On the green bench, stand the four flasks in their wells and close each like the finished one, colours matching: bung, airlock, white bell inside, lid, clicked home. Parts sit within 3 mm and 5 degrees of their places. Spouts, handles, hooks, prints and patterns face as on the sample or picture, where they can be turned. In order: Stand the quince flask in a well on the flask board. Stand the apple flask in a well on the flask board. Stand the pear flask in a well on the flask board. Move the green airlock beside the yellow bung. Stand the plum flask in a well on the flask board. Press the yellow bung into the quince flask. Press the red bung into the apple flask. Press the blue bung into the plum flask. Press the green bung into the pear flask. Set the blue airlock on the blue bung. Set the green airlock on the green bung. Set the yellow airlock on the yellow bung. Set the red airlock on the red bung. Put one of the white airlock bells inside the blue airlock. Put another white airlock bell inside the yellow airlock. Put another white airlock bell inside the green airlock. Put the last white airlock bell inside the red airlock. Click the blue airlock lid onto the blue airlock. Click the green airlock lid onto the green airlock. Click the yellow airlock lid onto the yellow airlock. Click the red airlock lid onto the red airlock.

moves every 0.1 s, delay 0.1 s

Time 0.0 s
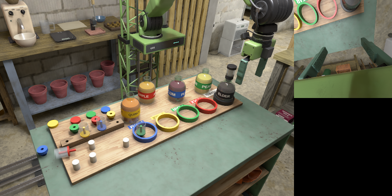C535 R595604435500600500584500555104e554495533

hold
B500500496
B500500485
B500500469
B500500454
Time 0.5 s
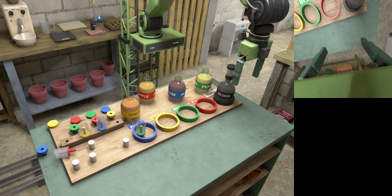C535 R589604432500600500585500552104e552495532

B500500443
B500500434
B500500429
B500500427
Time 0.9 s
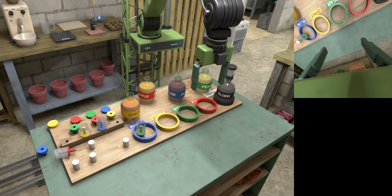C535 R547604419500600500593500537104e530495524

B500500430
B500500435
B500500444
B500500455
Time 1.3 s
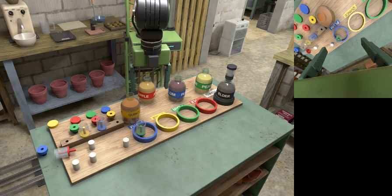C535 R497604414500600500599500517104e501495520

B500500469
B500500485
hold
hold
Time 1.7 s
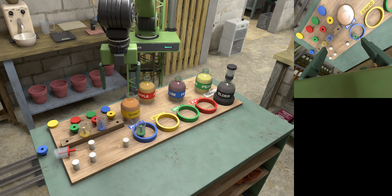C535 R478604415500600500600500509104e487495521

hold
hold
R502500506
R504502513
R506511521500501500500
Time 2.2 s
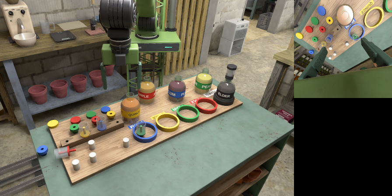C535 R479604416500600500600500510104e487494521

R508524528500502500460
R509530532500502500460
R509529532500502500460
R507526524500501500460
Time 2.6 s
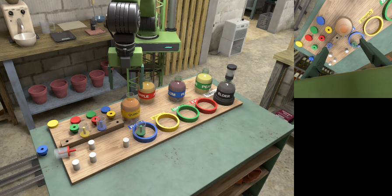C535 R482612427500600500600500508089e489489526

R505520515500500500473
R502509507
hold
R500500500
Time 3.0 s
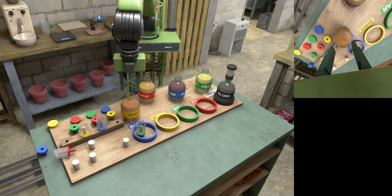C535 R484620434500600500600500507048e490488527

hold
R500501500
R500508499501501499500
R500515499
R500518499
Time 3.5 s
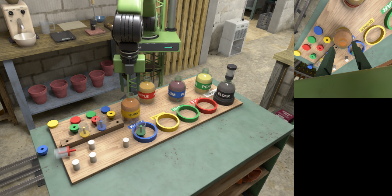C535 R484623434501600500600499506048e490489526

R501516500
R500513500
R500511500500500500491
R500507500
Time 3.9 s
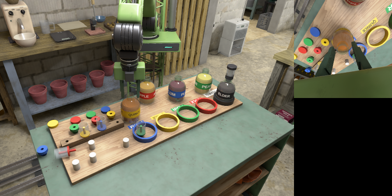C535 R484629434501600501600499506048e489492523

R500504500
R500502500
R500501501500500500460
hold
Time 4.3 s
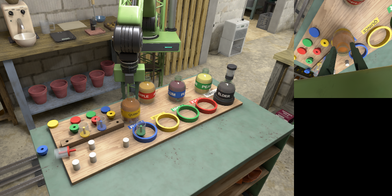C535 R484631434501600501600499506037e489493522

R500500500
hold
hold
hold
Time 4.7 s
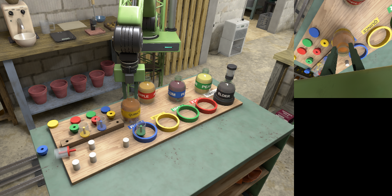C535 R484631434501600501600499506032e489493522

R500492500
R500485500500499500500
R501477500500497500500
R503475499500494500500
R507478498500491500500
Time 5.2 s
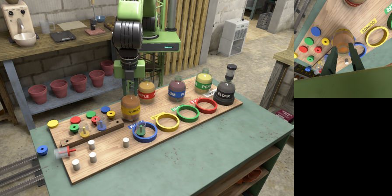C535 R484626434501600501600499508032e490491524

R511485497499489500500
R517492496500485500500
R521494495500483500500
R524497494500482500500
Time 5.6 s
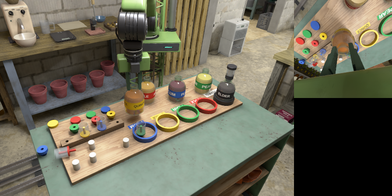C535 R489619433501600501597499525032e492488526

R525500494500481500500
R525502495500481499500
R525502495500481499500
R524502494500481500500
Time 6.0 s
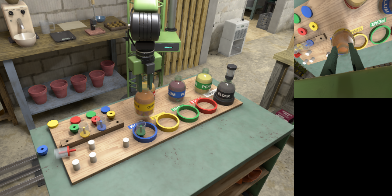C535 R499619431501600501586499550032e498490525

R524502494500481500500
R525502494500481500500
R525502495499481500500
R524503494499481499500
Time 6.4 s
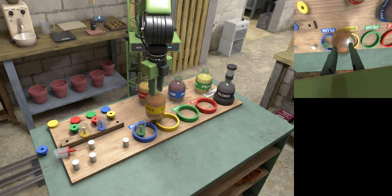C535 R510620428501600501569498573032e504492523

R523503495500482499500
R520504495500488500500
R517506496500494500500
R509504498
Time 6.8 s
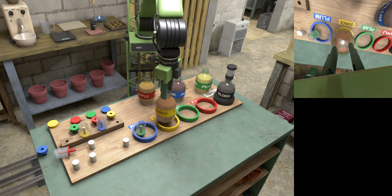C535 R520622426501600501549499587032e510494521

R502500499500499500500
R500498500
hold
hold
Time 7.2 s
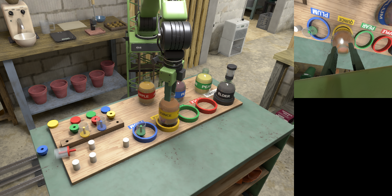C535 R522623425501600501547499588032e511495520

hold
R498501501
R498503501
R499505501
R500506500
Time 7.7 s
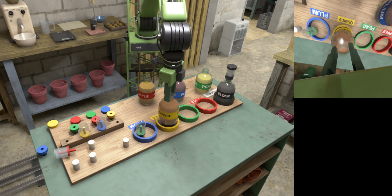C535 R522624426501600501547499588032e511496520

R500508500
R499509500
R500510500
R500510500
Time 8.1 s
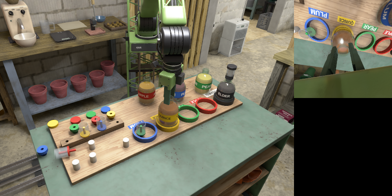C535 R522628426501600501547499588032e511497518

R500506500
hold
R500500500
hold
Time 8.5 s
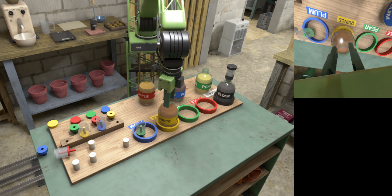C535 R522631426501600501547499588032e511499517

R500501500500500500514
hold
hold
hold
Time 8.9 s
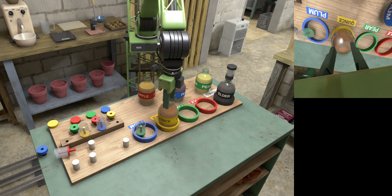C535 R522631426501600501547499588046e511499517

hold
hold
hold
R500491500500500500503
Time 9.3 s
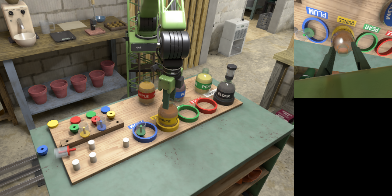C535 R522631426501600501547499588046e511499517

R500482501
R498478506499502500500
R494482511500504500500
R487487523500508501500
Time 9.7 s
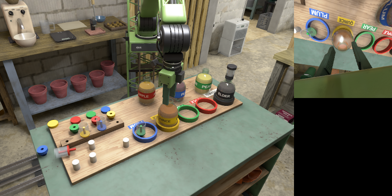C535 R521625426501600501548499588049e511495520

R482492535500513501500
R479495542500515500500
R478496544500515500500
R478496544500515500500
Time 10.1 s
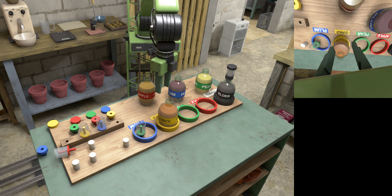C535 R514621440500600500562500579049e507486529

R478496544500516500500
R478497543501515500500
R479498540501514500500
R484500530500509500500
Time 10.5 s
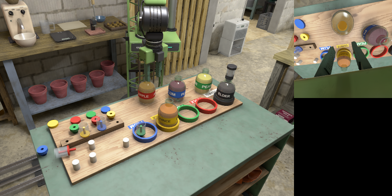C535 R505620458500600500578500563049e501476541

R490503520500504500500
R495503510
R498501503
hold
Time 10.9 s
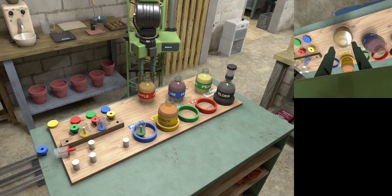C535 R500620468501600499583500555049e499472546

hold
R501508499501500501500
R501516499
R501520499501501501500
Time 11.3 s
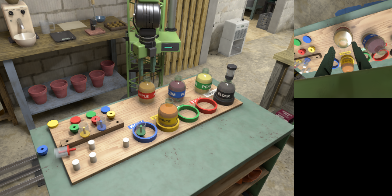C535 R500621468500600500583500556049e499472545

R500516500
R501513500
R500511500500500500490
R500507500
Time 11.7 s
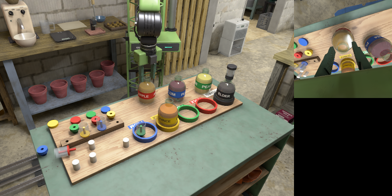C535 R500629467499600501584500555049e499476540

R500504500
R500502500
hold
R500500500500500500461
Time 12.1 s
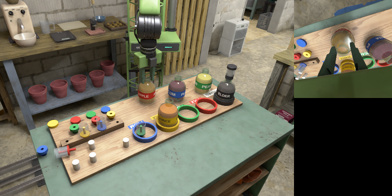C535 R500631468499600501584500555039e499477539

hold
hold
hold
hold
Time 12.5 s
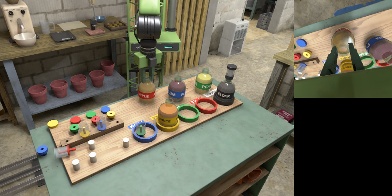C535 R500631468499600501584500555032e499477539

hold
R500492500
R500483500
R501469500
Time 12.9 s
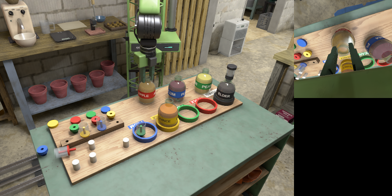C535 R500629467499600501584500555032e499477540

R502457499
R505448499
R509444498
R517447496
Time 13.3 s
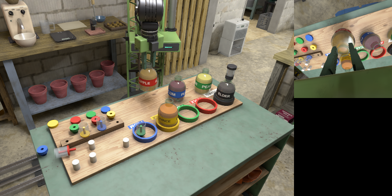C535 R501611467499600501584500555032e500470549

R526452495
R538464493
R547478491500501500500
R553494489
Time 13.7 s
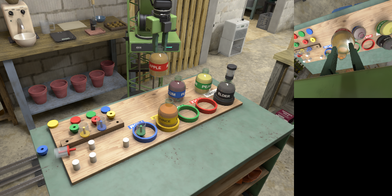C535 R514593465499600501584500555032e505464559

R555504489
R555509490
R555511491
R554514491
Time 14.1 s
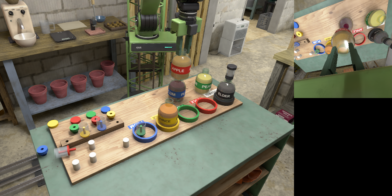C535 R538595461499600501584500554032e516467555

R552517491500501500500
R548525491
R543532492
R532541494
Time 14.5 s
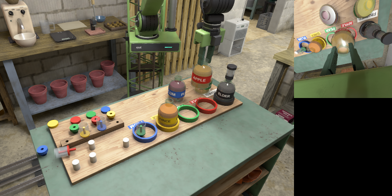C535 R559604457499600501585500553032e529474548

R522545496
R511538498
R504527500
R500513501
